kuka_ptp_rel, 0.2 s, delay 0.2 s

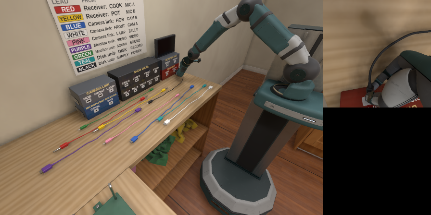R joints 93 48 94 2 -135, -12 -674 40, -47 -79 -39, 57 6 -82, 1, tips 16 35 124, 17 57 125, 6 45 63. Torso joints 650. Base. Camera 880 -37 540, -59 -53 -62, -67 75 0

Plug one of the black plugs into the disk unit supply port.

PTP_REL {A1 0.02, A2 0.18, A3 0.51, A4 -1.89, A5 -2.07}
GRIP(0.0)
